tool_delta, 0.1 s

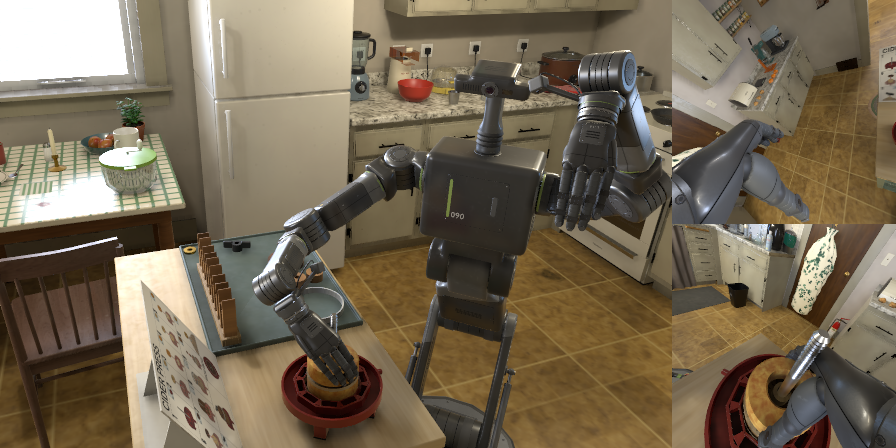R 19 864 1014, 27 94 22, 66 -1 -75, 96, tips 15 -14 121, 20 107 122, 4 107 126, -13 103 122, -28 103 103. L 388 409 870, 0 100 0, 40 0 92, 96, tips 15 12 123, 21 -106 124, 4 -106 125, -13 -107 122, -28 -104 102. Base. Camera 999, 1 46 89, 100 -3 0

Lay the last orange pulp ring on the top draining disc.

R499500502500500500495t498514503i499491503m500489501r502495501l500499500 L500500500500500500500 B500500500
